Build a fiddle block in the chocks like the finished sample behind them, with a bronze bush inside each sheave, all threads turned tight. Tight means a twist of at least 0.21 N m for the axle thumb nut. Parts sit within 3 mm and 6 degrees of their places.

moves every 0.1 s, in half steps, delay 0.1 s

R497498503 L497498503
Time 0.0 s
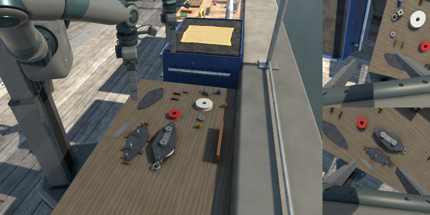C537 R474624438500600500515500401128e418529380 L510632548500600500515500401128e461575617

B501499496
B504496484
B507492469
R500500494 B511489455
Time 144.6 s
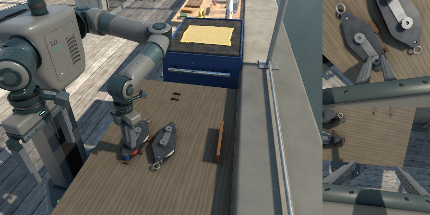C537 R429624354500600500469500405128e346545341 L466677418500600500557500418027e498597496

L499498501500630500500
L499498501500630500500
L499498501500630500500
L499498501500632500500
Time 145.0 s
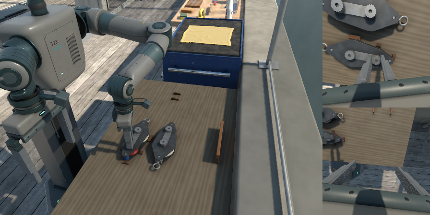C537 R430624354500600500469500405128e346545341 L466677418500600500485500401027e498596496

L499498501500632500500
L499498501499626501500
L497498503499592501500
hold
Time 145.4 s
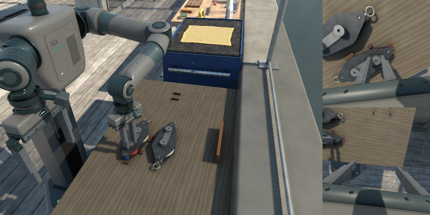C537 R430624354500600500469500405128e346545341 L466677418500600500423500436029e498596496

L497498503499520499500
hold
hold
hold
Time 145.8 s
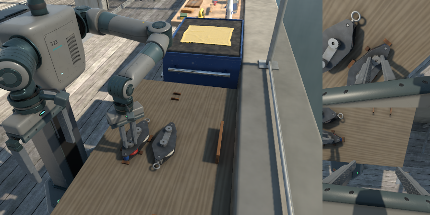C537 R430624354500600500469500405128e346545341 L466677418500600500415500448027e498596496

L499498501500530500500
L499498501500554500500
L499498501500554500500
hold
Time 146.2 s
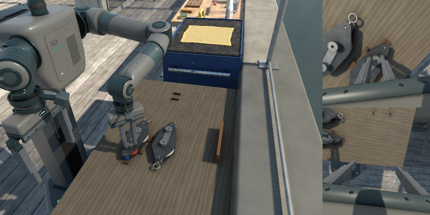C537 R429624354500600500469500405128e346545341 L466677418500600500407500462028e498595496

hold
hold
hold
L499498504500502500511
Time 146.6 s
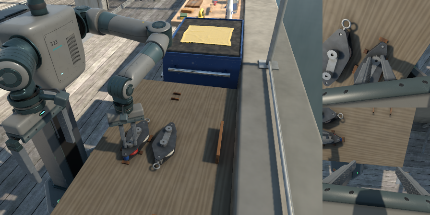C537 R429624354500600500469500405128e346545341 L466677418500600500404500471028e498595496

hold
hold
hold
L499496501
L499482501
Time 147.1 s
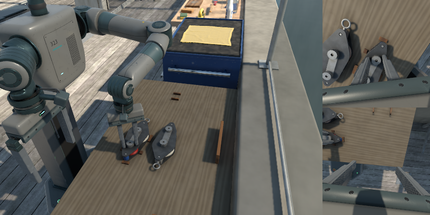C537 R429624354500600500469500405128e346545341 L466677418500600500404500472039e498595496

L497460503
L498432509
L496408516500500500531
L493398531e510434522
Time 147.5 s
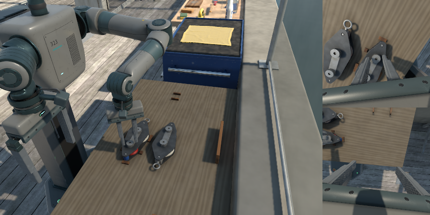C537 R430624354500600500469500405128e346545341 L466670419500600500404500472040e499590497

L489402547e514436535
L488422552e514446538
L489442547
L493466531
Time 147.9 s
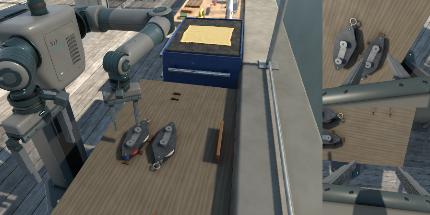C537 R429624354500600500469500405128e346544341 L464655425500600500404500472070e501580503

hold
hold
hold
hold
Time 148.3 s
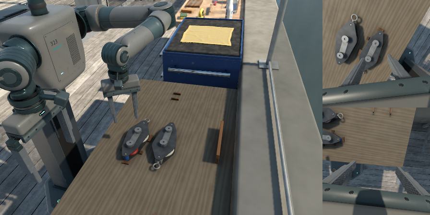C537 R429624354500600500469500405128e346545341 L464652428500600500404500472070e502578504

hold
hold
hold
hold
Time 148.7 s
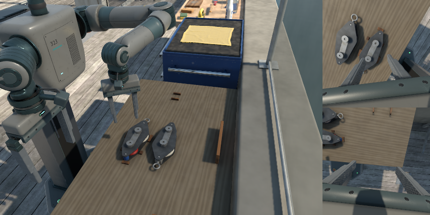C537 R430624354500600500469500405128e346545341 L464652428500600500404500472070e501579504

hold
hold
hold
hold
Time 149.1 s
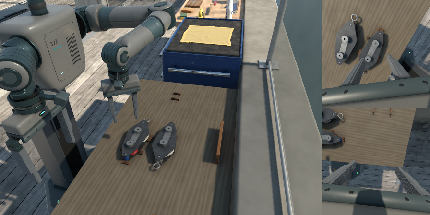C537 R430624354500600500469500405128e346545341 L464652428500600500404500472070e501579504

done
